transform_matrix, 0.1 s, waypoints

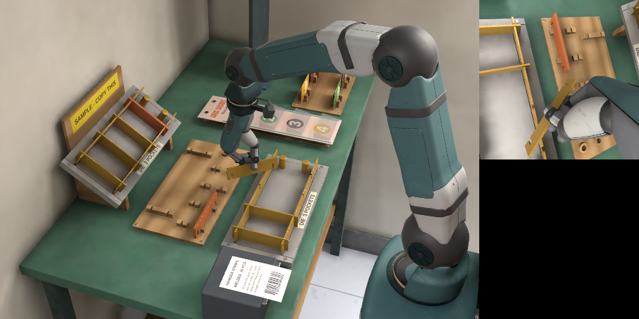R 454 -162 88, -46 -36 -81, 68 45 -58, 0, tips 37 59 114, 20 48 121, 5 40 110. Camera 114 827 926, 28 -73 -63, -93 -36 0
matrix: -0.575 0.677 -0.459 0.454 0.817 0.451 -0.359 -0.162 -0.036 -0.581 -0.813 0.088; gripper: 0.000; thumb: 0.037 0.059 0.114; index: 0.020 0.048 0.121; middle: 0.005 0.040 0.110

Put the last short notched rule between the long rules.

matrix: -0.402 0.748 -0.529 0.437 0.915 0.316 -0.250 -0.159 -0.020 -0.584 -0.811 0.089; thumb: 0.031 0.058 0.116; index: 0.021 0.048 0.121
